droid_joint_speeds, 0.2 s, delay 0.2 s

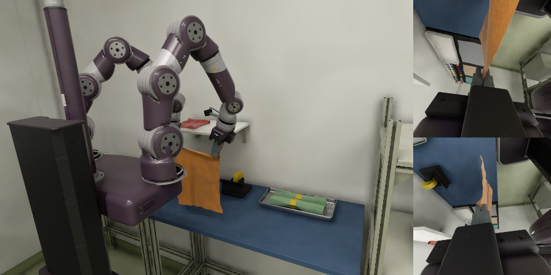R joints 22 4 22 123 41 42 36, 350 -200 1139, 11 42 -90, -99 4 -10, 2. L joints -43 20 15 110 -30 55 -26, 347 51 1137, 10 47 -88, -100 4 -9, 6. Torso joints 849. Base. Camera -502 -695 1480, 82 51 -27, 51 -86 -6

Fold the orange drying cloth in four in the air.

[0.12, -0.16, 0.05, 0.26, -0.10, 0.02, -0.03, 1.00, -0.14, -0.15, 0.06, 0.20, 0.17, -0.04, 0.05, 1.00, 0.000, 0.000, 0.000, 0.00]
